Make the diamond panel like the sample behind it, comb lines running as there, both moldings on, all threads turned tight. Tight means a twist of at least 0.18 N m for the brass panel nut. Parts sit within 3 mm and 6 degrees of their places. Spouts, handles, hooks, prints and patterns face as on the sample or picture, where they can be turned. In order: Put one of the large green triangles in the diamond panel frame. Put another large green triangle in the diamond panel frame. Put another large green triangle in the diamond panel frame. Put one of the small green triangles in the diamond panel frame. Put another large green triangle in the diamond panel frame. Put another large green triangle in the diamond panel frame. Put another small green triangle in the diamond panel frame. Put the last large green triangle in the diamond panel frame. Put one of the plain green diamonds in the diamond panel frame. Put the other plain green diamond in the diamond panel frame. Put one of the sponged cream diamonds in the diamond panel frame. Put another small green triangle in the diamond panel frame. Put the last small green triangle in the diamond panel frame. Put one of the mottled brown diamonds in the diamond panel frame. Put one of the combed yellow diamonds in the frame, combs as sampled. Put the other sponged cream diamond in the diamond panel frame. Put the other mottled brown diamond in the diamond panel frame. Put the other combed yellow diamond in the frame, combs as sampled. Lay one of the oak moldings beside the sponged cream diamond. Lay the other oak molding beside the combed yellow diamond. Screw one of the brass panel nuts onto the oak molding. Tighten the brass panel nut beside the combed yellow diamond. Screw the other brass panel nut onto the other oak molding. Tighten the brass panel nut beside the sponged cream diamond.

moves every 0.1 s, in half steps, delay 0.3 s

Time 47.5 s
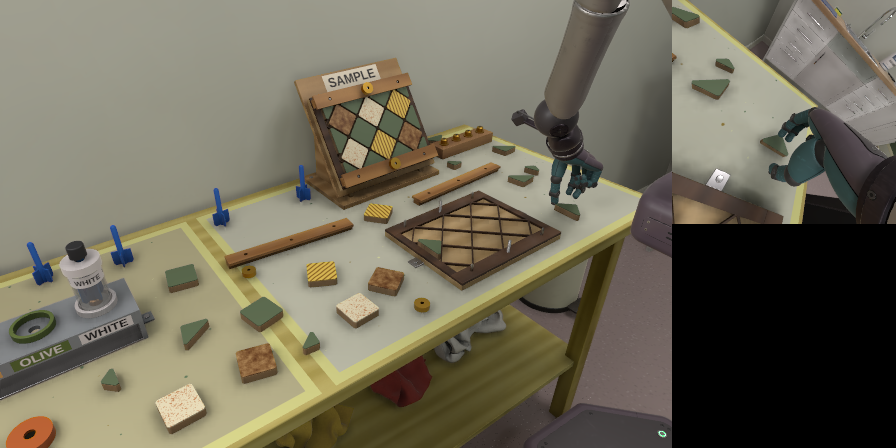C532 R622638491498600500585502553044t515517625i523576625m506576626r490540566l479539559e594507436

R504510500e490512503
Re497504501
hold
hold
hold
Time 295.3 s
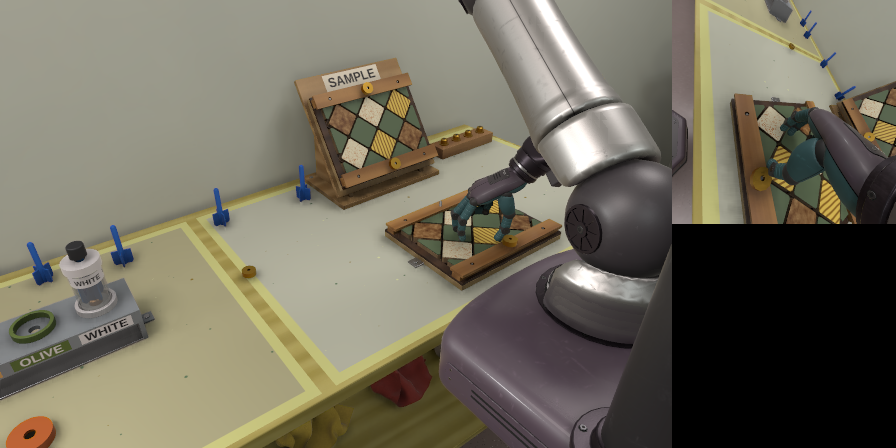C532 R568638455499600500401499511049t518526623i524589625m506590626r490540565l479539559e550520424

R482504475t500459499
R474504494t505458498
R481504516t510460496
R493504534t515464495
R516504541t518469495
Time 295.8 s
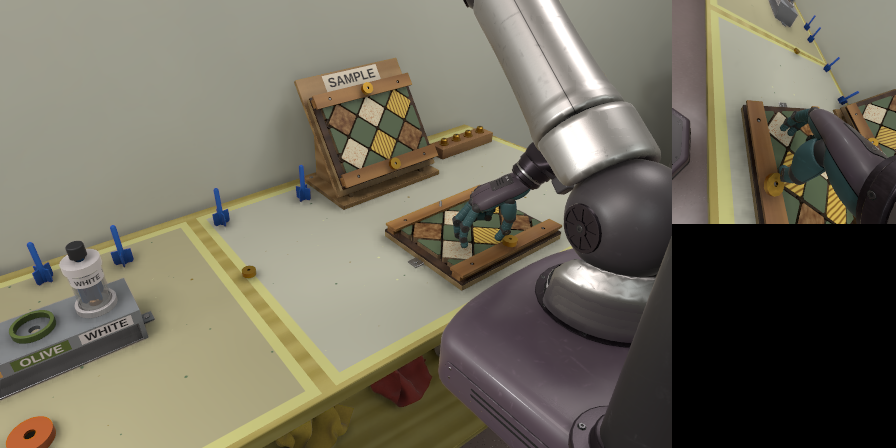C532 R565638450500600501400499509060t499515623i524589625m506590626r490540565l479539559e548517422

R539504537t517475495
R561504520t512479495
R577506501t506480495
R586506478t503478495
R588504462t502474496
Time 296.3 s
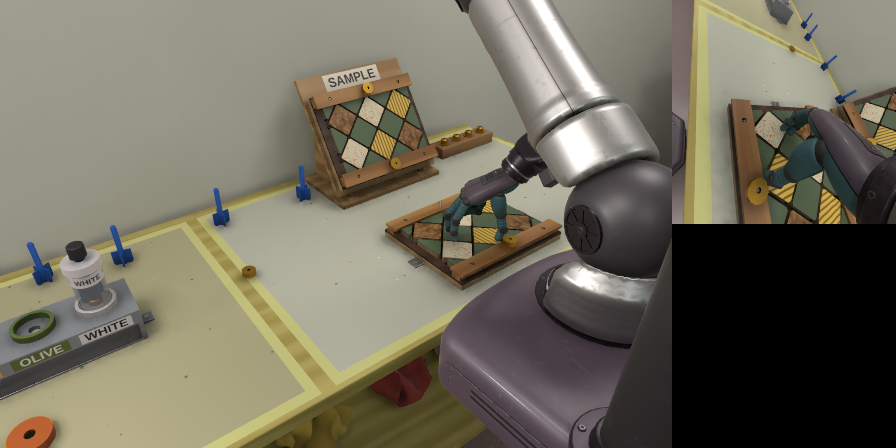C532 R565638456499600500400499510064t522511625i524589625m506590626r490540565l479539559e549520423

R573506462t504467497
R552506467t509463499
Rt508483499
Rt497504502
Rt495509503
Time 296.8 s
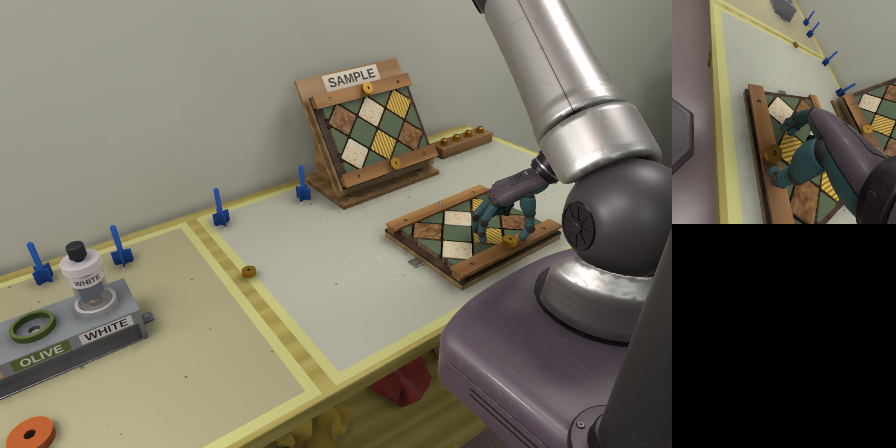C532 R579638451500600501401500510077t521498622i524589625m506590626r490540565l479539559e556520426

Rt494507502
Rt496504501
Rt498506500i500495500m500495500
R500496500
R497494501t500505500i500495500m500495500
